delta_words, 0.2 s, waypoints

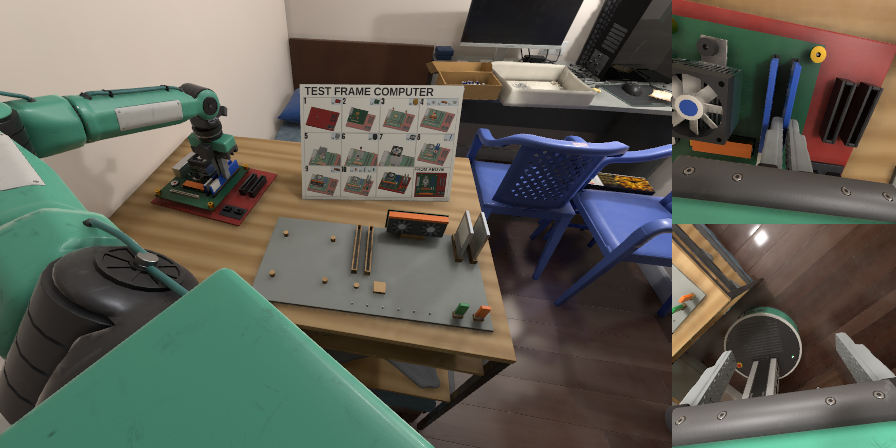R 430 288 66, 0 100 0, 77 0 -64, 110. L -321 514 672, 0 100 1, 95 0 -31, 5. Base. Head 40 47. Camera 572, 0 73 68, 100 0 0

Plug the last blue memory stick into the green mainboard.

R right 0 tipaway 0 L down 9 close 5 B500500500
